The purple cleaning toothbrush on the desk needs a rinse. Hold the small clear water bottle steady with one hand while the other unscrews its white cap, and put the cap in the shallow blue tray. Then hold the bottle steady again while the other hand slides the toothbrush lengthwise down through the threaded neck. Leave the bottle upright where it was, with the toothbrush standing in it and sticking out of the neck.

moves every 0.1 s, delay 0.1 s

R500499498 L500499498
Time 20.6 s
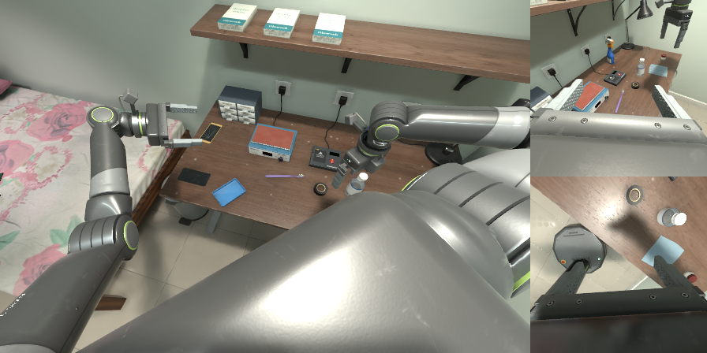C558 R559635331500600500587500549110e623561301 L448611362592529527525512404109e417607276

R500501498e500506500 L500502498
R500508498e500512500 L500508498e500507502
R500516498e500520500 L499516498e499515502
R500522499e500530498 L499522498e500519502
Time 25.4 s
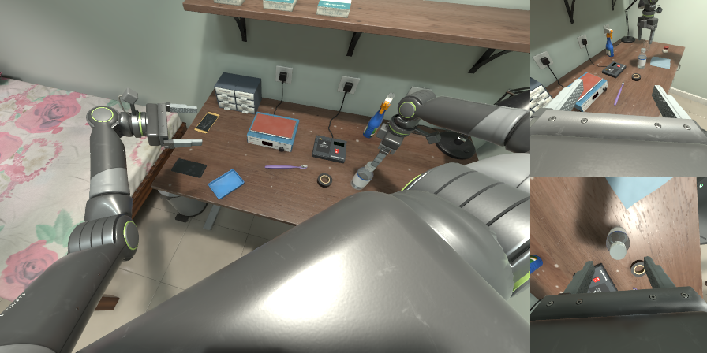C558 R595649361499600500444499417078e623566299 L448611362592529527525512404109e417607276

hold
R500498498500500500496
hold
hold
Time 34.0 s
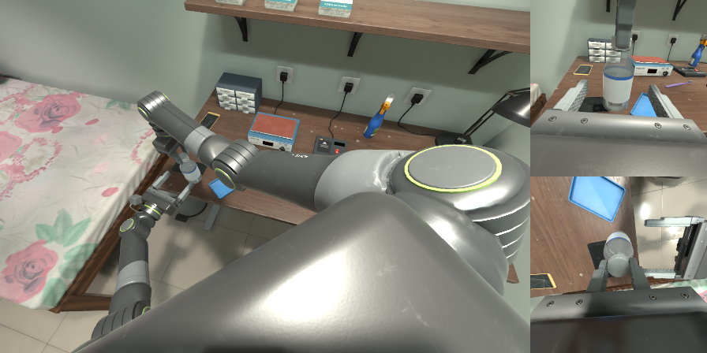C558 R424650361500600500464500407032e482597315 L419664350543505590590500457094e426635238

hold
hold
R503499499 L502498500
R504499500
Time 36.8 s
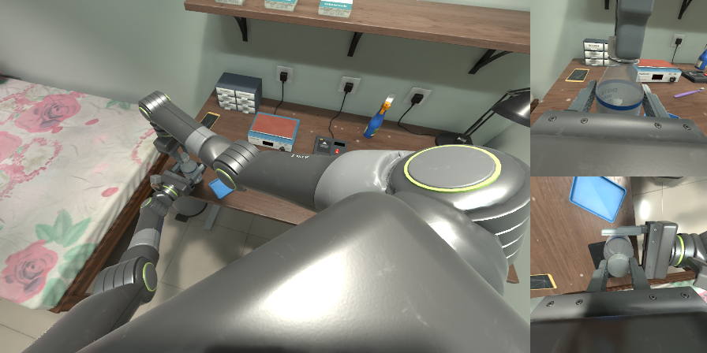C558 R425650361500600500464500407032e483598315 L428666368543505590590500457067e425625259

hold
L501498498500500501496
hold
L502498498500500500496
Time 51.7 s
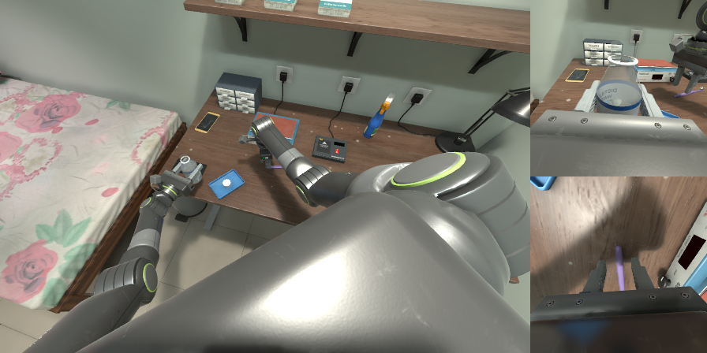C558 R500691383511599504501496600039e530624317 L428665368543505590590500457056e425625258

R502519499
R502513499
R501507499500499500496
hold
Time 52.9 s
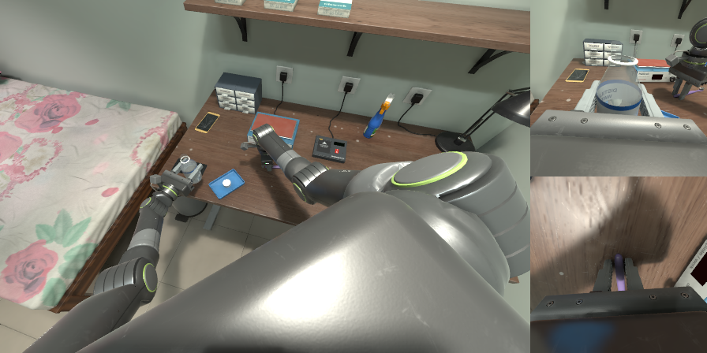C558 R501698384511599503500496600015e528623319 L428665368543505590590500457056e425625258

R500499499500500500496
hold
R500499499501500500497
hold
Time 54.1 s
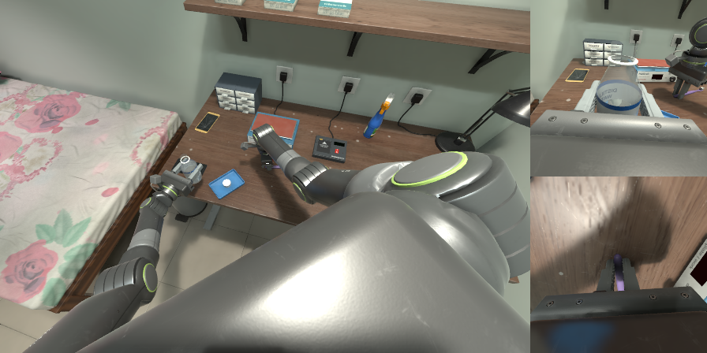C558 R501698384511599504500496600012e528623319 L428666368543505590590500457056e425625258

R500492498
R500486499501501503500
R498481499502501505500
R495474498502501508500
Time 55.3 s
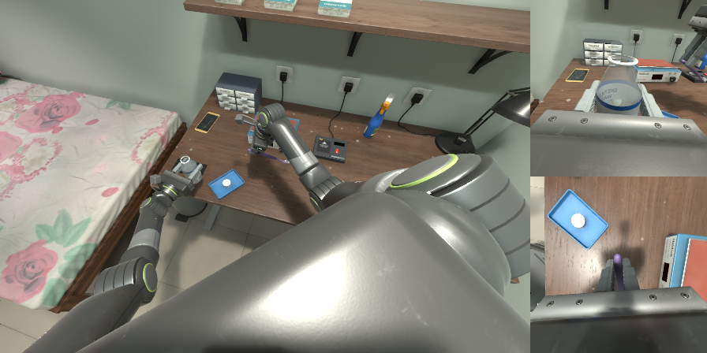C558 R481661379465592515511488599012e540629311 L428665368543505590590500457056e425625258

R462457488502502516500
R461458487502502515500
R461458487502501516500
R461459487502501516500
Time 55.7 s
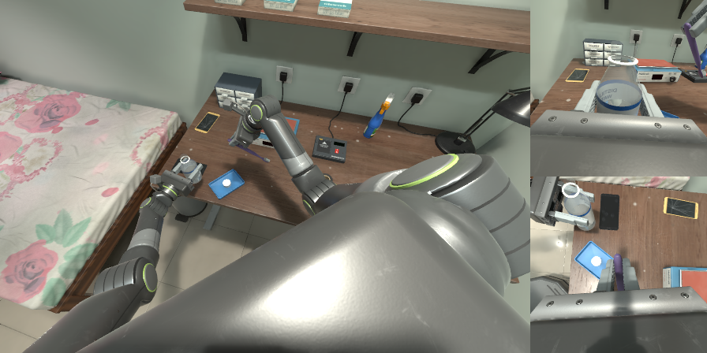C558 R462640373442579520518488598012e533630309 L428665368543505590590500457056e425625258

R461459487502501516500
R460459486502501517500
R460460486502501517500
R461462487502501518500
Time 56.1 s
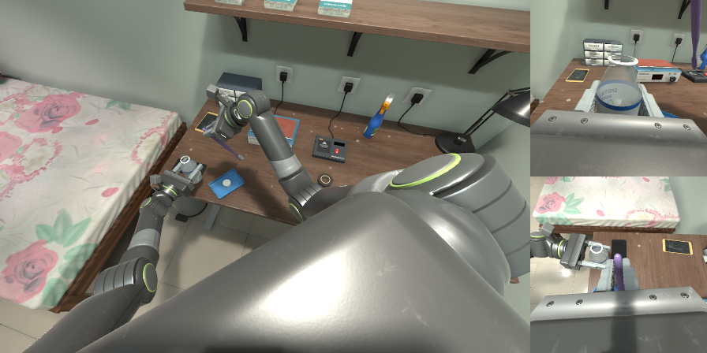C558 R447624368426563523522490597012e526630307 L428665368543505590590500457056e425625258

R463463488502501519500
R467466488501501518500
R472470489501500518500
R477475491502500518500
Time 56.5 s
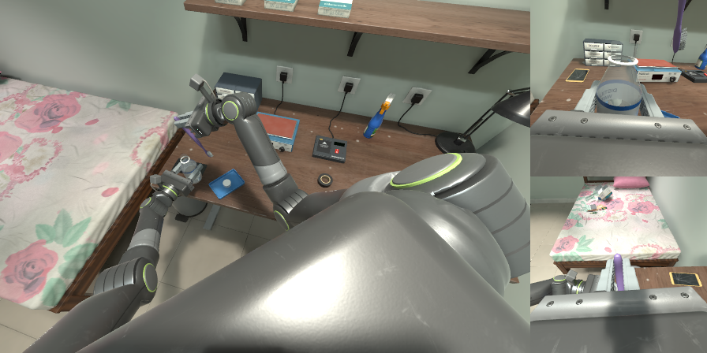C558 R430607363411537526526495597012e514629300 L428665368543505590590500457056e425625259

R482481493501500518500
R488488495501500515500
R494495497501500512500
R498500497501500509500
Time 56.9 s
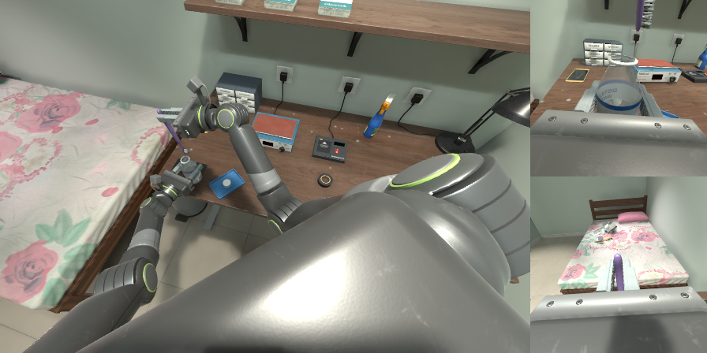C558 R424602362405516526526499596012e512630295 L428666368543505590590500457056e425625259

R500502498500500505500
R500503499500499502500
R500503499
hold
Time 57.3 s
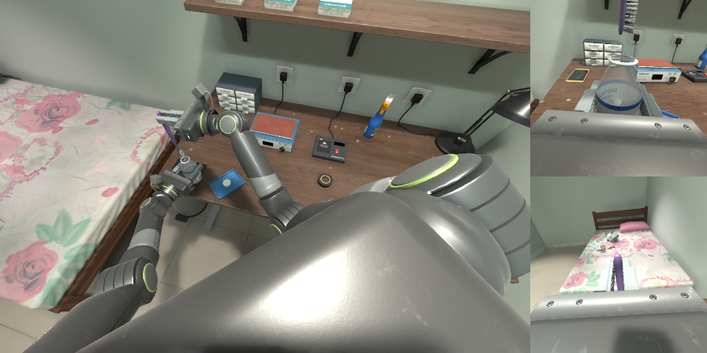C558 R423603361404511525526500597012e513631294 L428665368543505590590500457056e425625259

hold
hold
hold
hold
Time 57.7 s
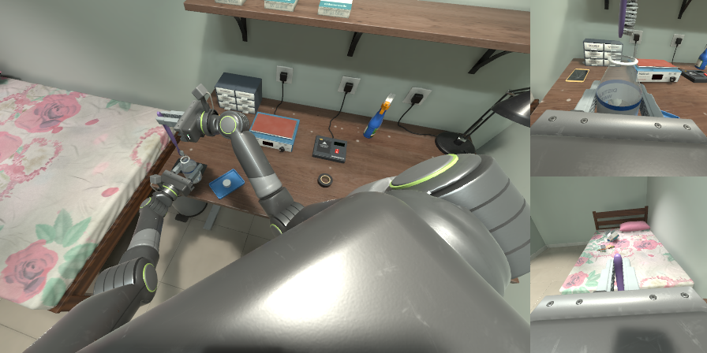C558 R423604361404511525526500597012e513631293 L428665368543505590590500457056e425625259

R502499498
hold
hold
hold
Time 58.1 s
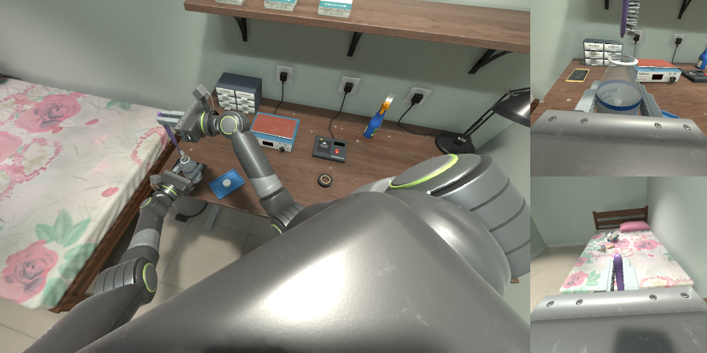C558 R424604361404511525526500597012e513631293 L428665368543505590590500457056e425625259

R500500499
R500502500
R500505500
R500509499
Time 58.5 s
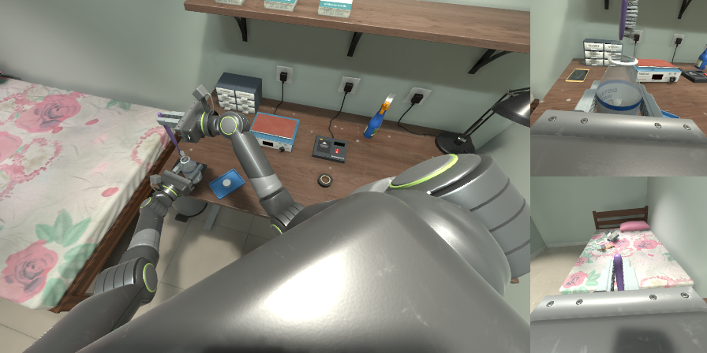C558 R423605362404511525526500597012e513632293 L428666368543505590590500457056e425625259

R500514499
R500520499
R501527498
R501533498
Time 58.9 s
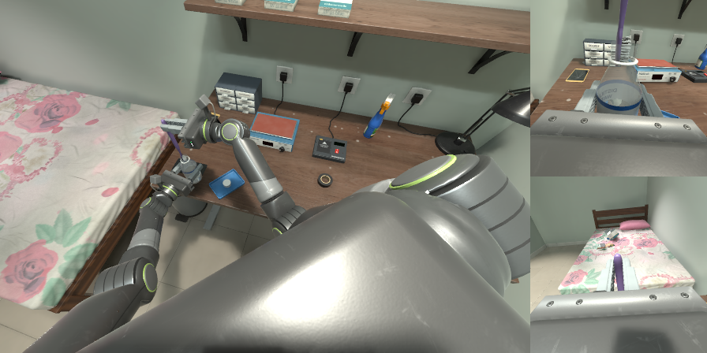C558 R423612362404511525526500597012e514632291 L428665368543505590590500457056e425625259

R501535499
R501535499
R501534499
R501532499
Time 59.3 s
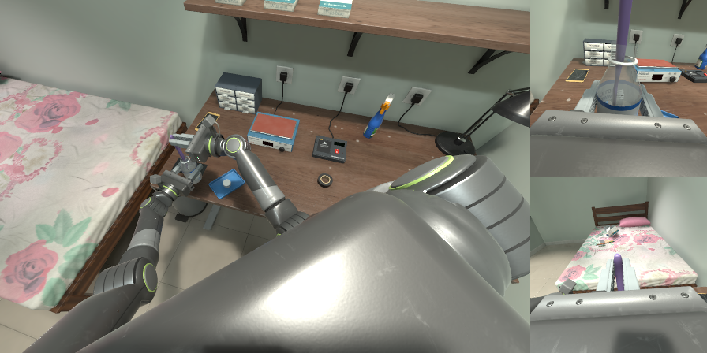C558 R423630361404511525526500597012e517634287 L428666368543505590590500457056e425625259

R501525499
R500517499
R500510499
R501505499500500500534
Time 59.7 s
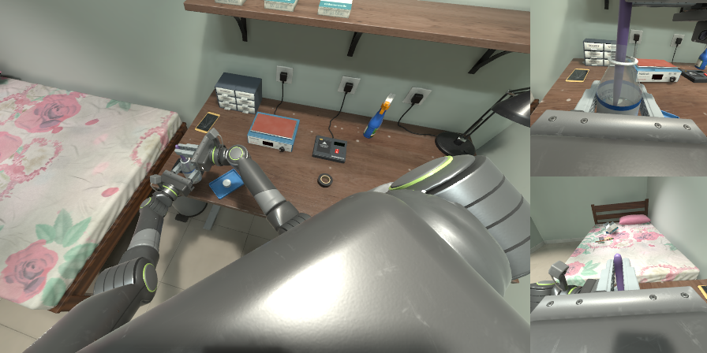C558 R423639361404511525526500597012e518635287 L428665368543505590590500457056e425625259

hold
hold
hold
hold
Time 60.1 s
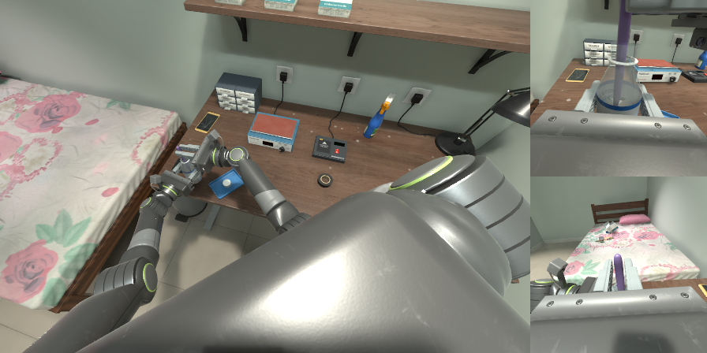C558 R423640362404511525526500597025e519635287 L428665368543505590590500457056e425625259

hold
hold
hold
hold
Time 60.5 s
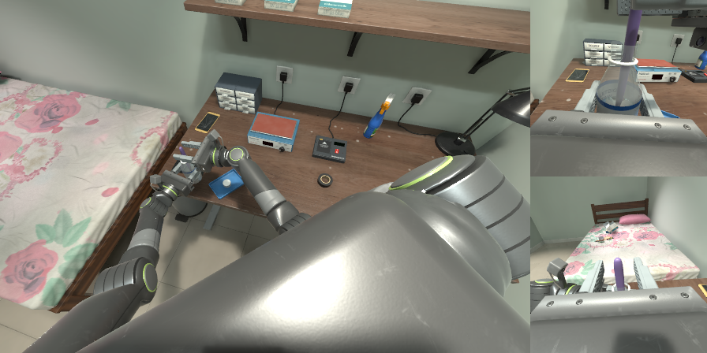C558 R423639362404511525526500597046e519635287 L428665368543505590590500457056e425625259

hold
R500502499500500498500
R500505499499500495500
R499510498497500491500
R499514498496500487500
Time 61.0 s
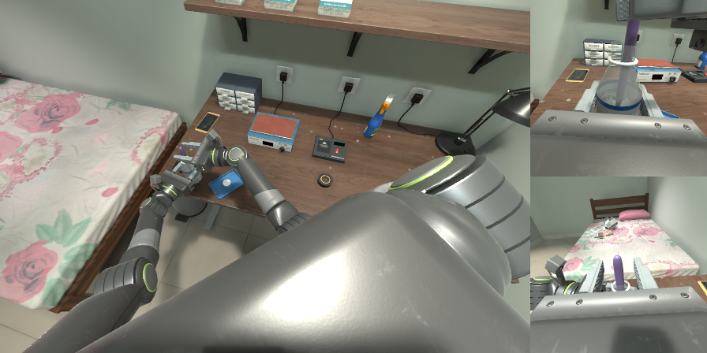C558 R423642361405519525526500597046e518635287 L428665368543505590590500457056e425625259

R499515499496500485500
R500515499497500485500
R500511499498500489500
R501506499498500493500
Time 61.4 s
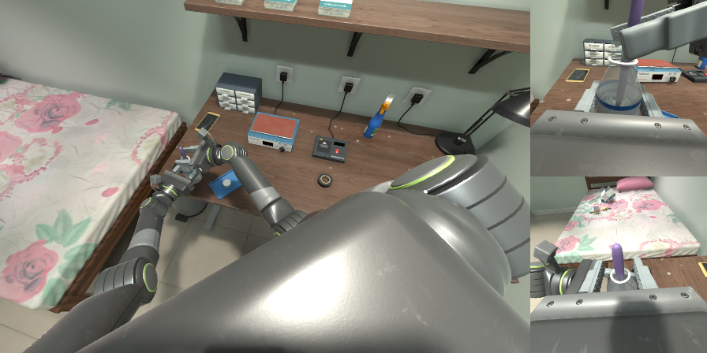C558 R422649361411539524526500597046e515633289 L428666368543505590590500457056e425625259

R501503499
R501500499500500499500
hold
R501499499500500500496
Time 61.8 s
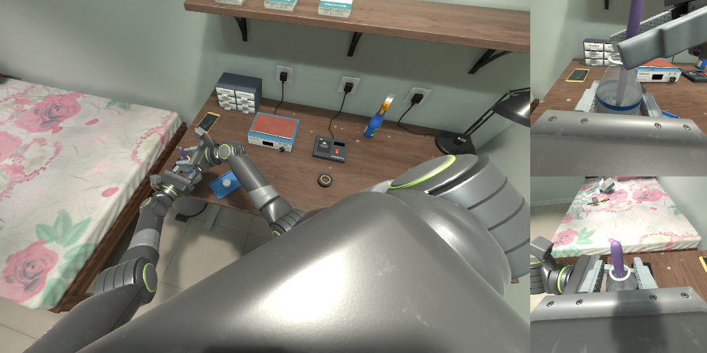C558 R423650361412542523526500597046e514633289 L428665368543505590590500457056e425625259

hold
hold
R500499499500500500496
hold
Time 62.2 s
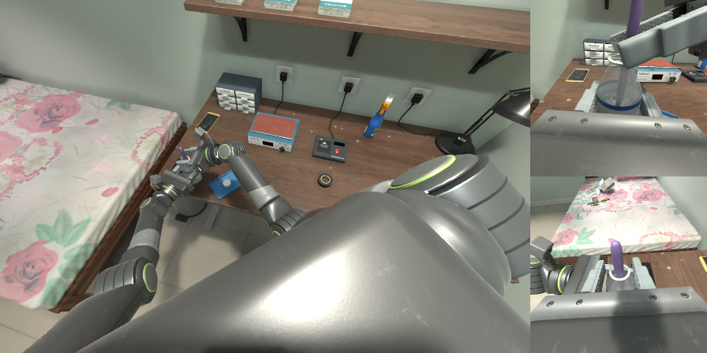C558 R423650362412542523526500597040e514633289 L428666368543505590590500457056e425625259

R501499499500500500496
hold
R501499499500500500496
hold
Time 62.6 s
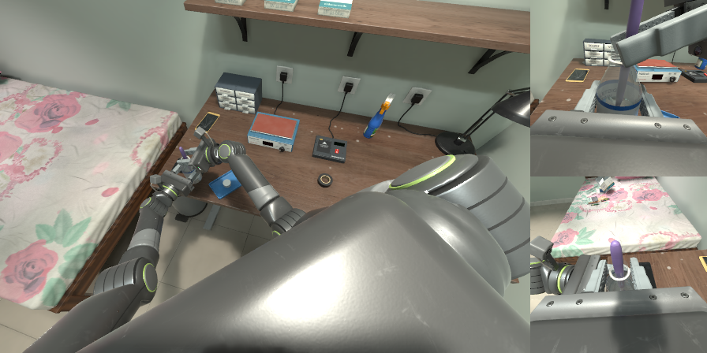C558 R423650362412542523526500597032e514633290 L428665368543505590590500457056e425625259

R500499499501500500496
hold
R501499498500500500496
hold
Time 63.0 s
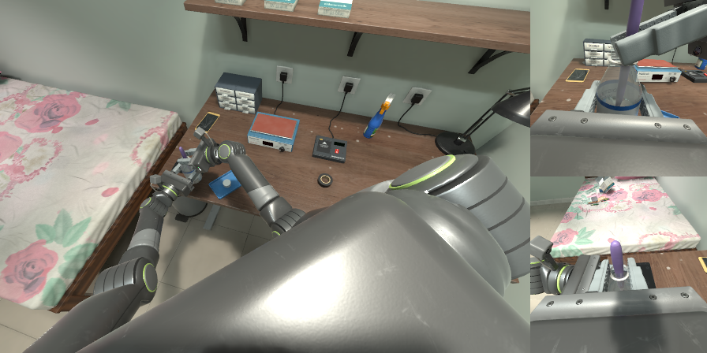C558 R423650362412542524526500597027e514633289 L428665368543505590590500457056e425625259

R501499498500500500496 L501498499500500500506
hold
hold
hold
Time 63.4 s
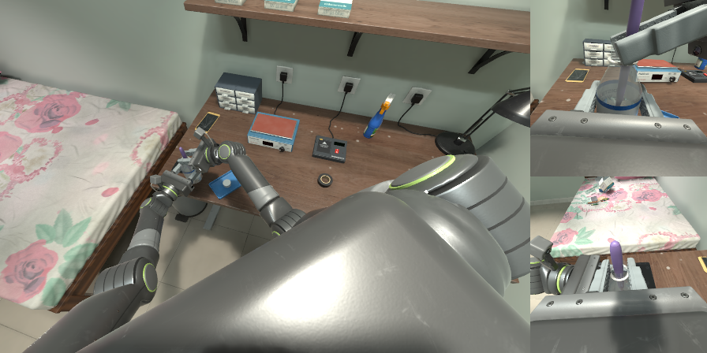C558 R423650362412542524526499597026e514633289 L428666368543505590590500457056e425625259

hold
hold
L501498499500500500529
hold
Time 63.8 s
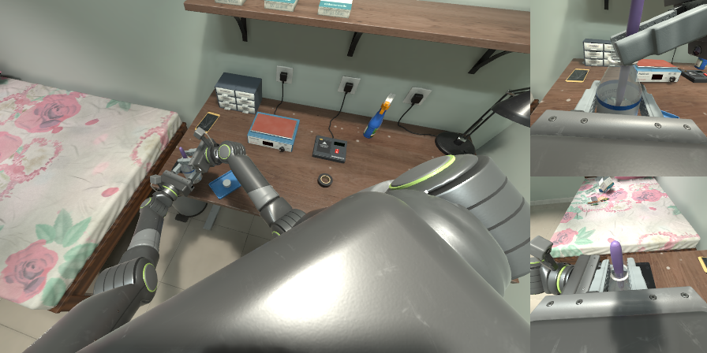C558 R423650362412542524526499597026e514633289 L428666368543505590590500457055e425625259

hold
hold
hold
hold
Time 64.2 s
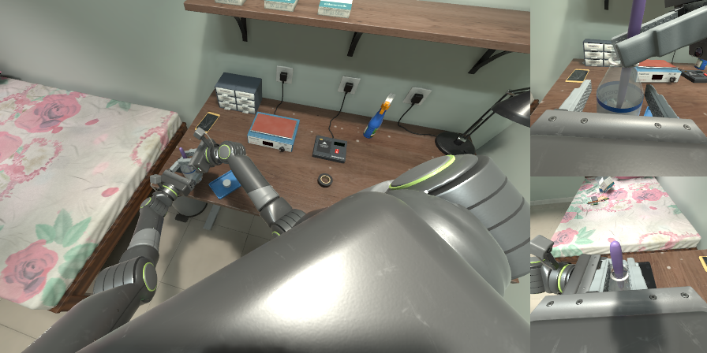C558 R423650361412542523526500597026e514633289 L428665368543505590590500457084e425625259

L500498495
L497498491
R500498499 L493498483
L490497475
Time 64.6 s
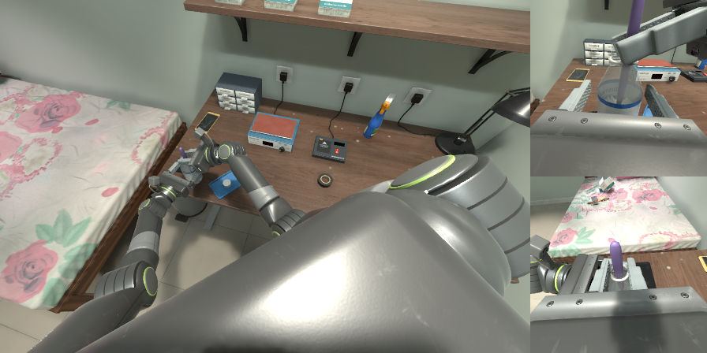C558 R423650361412542523526500597027e514633289 L426665365543505590590500457084e425628254

R503498501500501500500 L488497469
R507498504500502500500 L487497468
R515499509500504500500 L489497473
R526499517500507501500 L493497482
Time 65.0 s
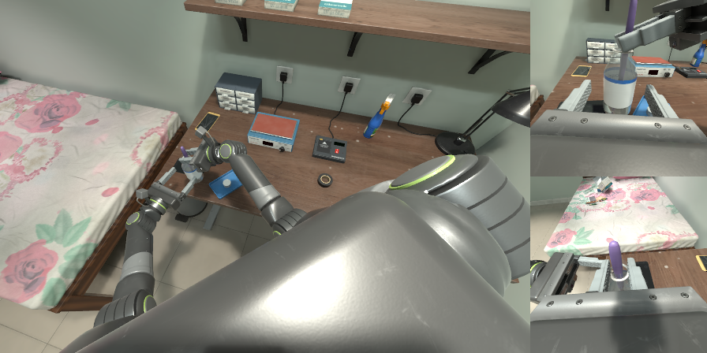C558 R426650364413543526529500596027e516633290 L421665353543505590590500457084e426634241

R536499523500510501500 L497498490
R544499526500513500500
R549499527500514500500
R550498526500513500500
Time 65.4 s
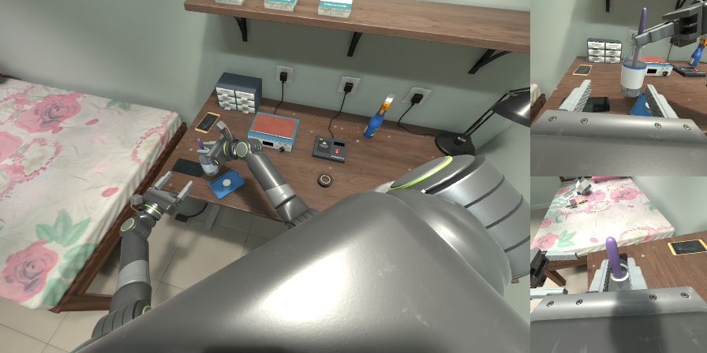C558 R441650373418542539543500590027e524635291 L420664350543505590590500457084e426635238

R551498523501513500500 L500499499
R552498521501514500500
R553498519500514500500
R553498518500514500500
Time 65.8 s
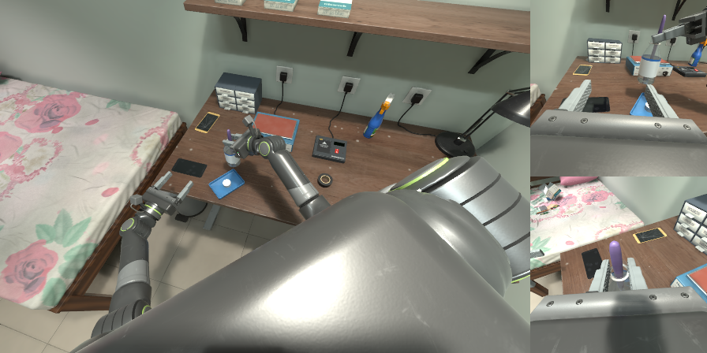C558 R467649385429542557563500578027e544637292 L419664350543505590590500457084e425635239

R554498516500514500500
R555498514501514500500
R555498511501514500500
R555498509500514500500
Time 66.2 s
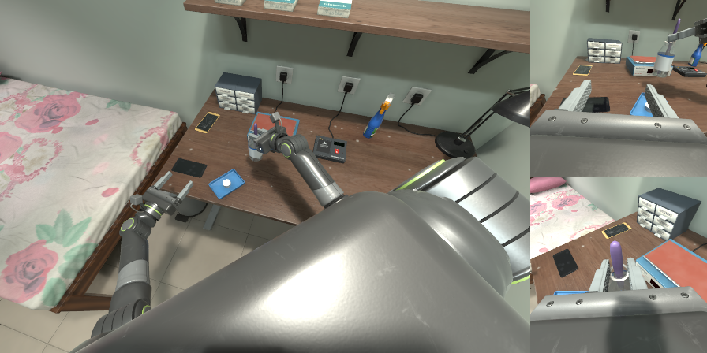C558 R491649391443542570578500563027e560636290 L419664350543505590590500457084e425635239

R555498508500514500500
R556500506501514500500
R557500503501514500500
R556499501500514500500
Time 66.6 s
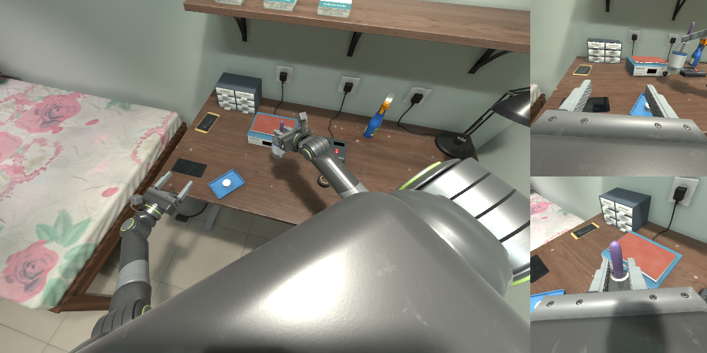C558 R516649394459542581589500545027e577631288 L419664350543505590590500457084e425635239

R556499499500515500500
R556501497500515500500
R554501495500515500500
R553501492500516500500
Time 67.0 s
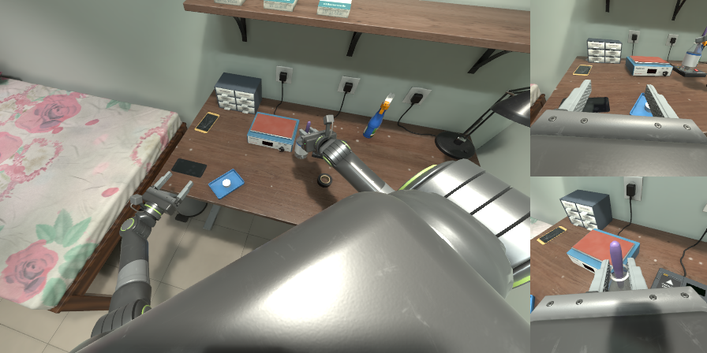C558 R537650394475543587596500528027e588626285 L419664350543505590590500457084e425635239

R551502490501516500500
R550503488501515501500
R548503485500515501500
R546503482500515500500
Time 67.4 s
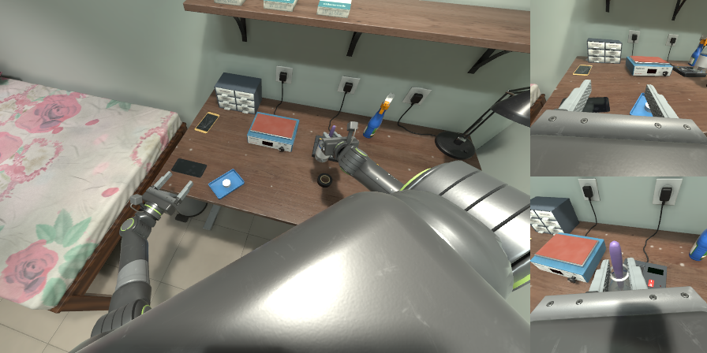C558 R562652389498542591600500502027e602617277 L419664350543505590590500457084e424635239

R544504480500515500500
R541505479500515500500
R538506476500515500500
R535507473500515500500
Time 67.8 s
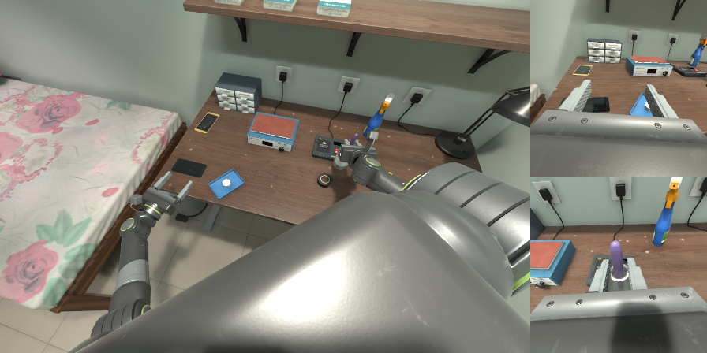C558 R581654380518542589598500480027e608612270 L419664350543505590590500457084e424634239

R532508472501515500500
R528509471501514500500
R522510473500512499500
R515511477500510500500
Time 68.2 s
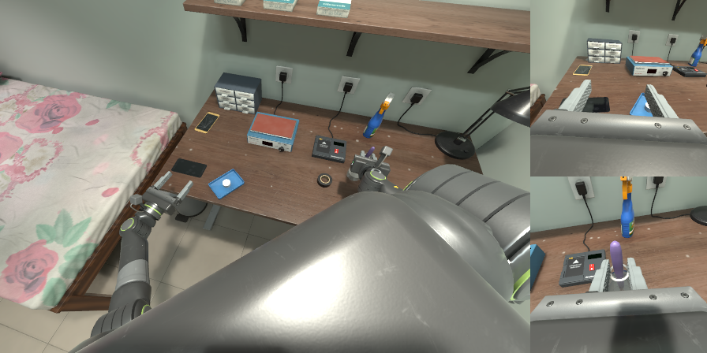C558 R592658369535542584592500462027e608612264 L419664350543505590590500457084e424634239

R509511484500507500500
R505510490500504500500
R502507495
R500504498
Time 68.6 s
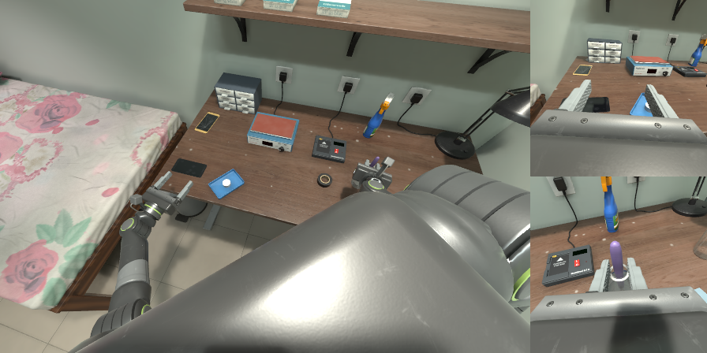C558 R596663364542542580588500453027e606614259 L419664350543505590590500457084e424634239

R499502499
hold
hold
hold
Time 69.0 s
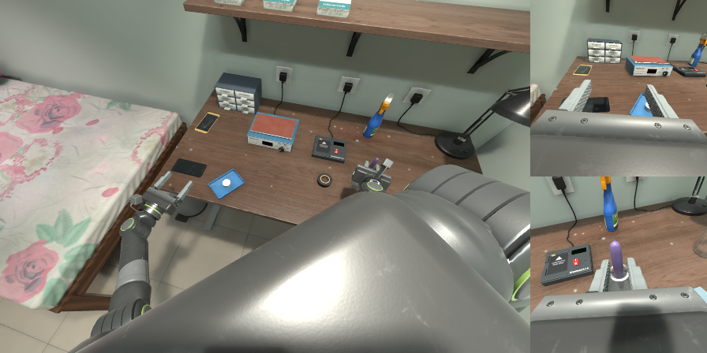C558 R596664364542542580588500453027e605615259 L419664351543505590590500457084e424634239

hold
hold
L499500499
L498500499
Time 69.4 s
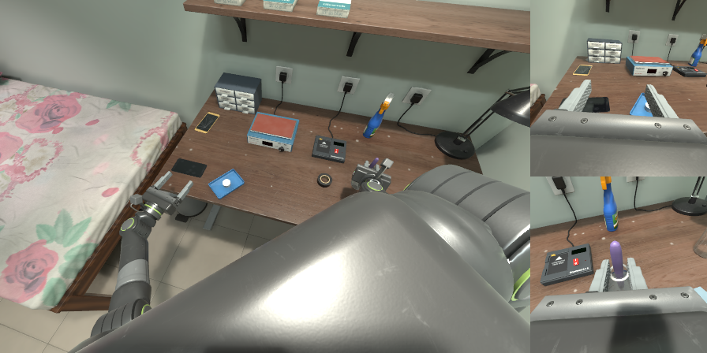C558 R596664364542542580588500453027e605615259 L419664351543505590590500457084e424634240

hold
hold
hold
R500500499500500500533
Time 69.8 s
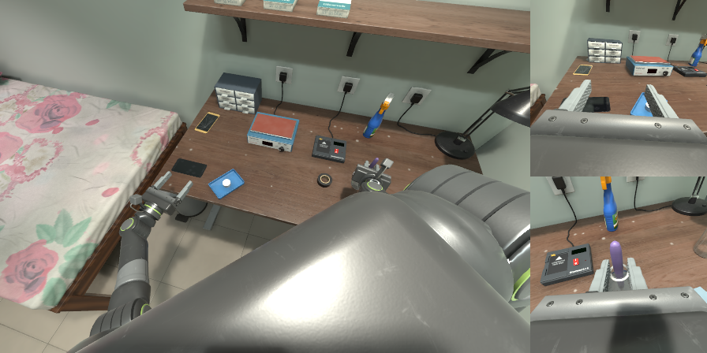C558 R596664364542542580588500453027e605615259 L419665351543505590590500457084e424634240

hold
hold
hold
L500499499
